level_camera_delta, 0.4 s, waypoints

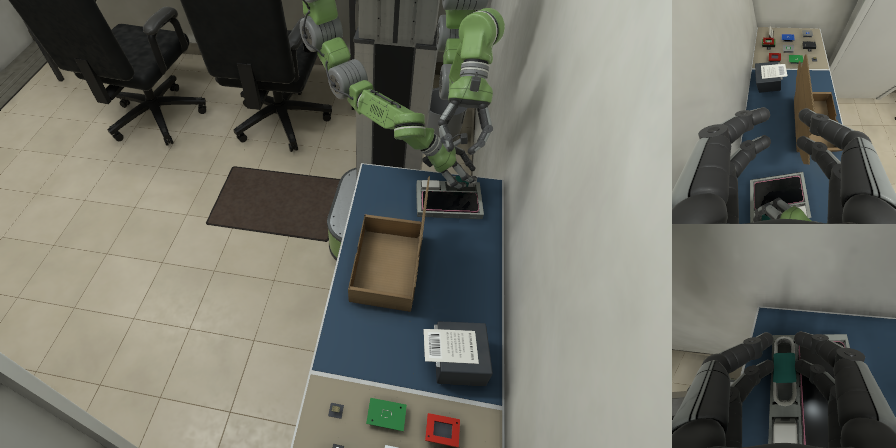R 330 1021 969, 70 71 -5, -7 0 -100, 23, tips 18 -19 147, 18 20 147, -18 20 147, -18 -20 147. L 245 750 800, -17 69 -70, -97 -1 23, 32, tips 19 24 147, 18 -24 147, -18 -24 147, -18 24 147. Base. Camera 1091, -4 79 62, 100 5 0

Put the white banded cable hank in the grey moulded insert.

R499519499500500500501t500500500i500500499m500495499r500505498 L500500500500500500501t500500500i500500500m500500500r500500500 B500500500
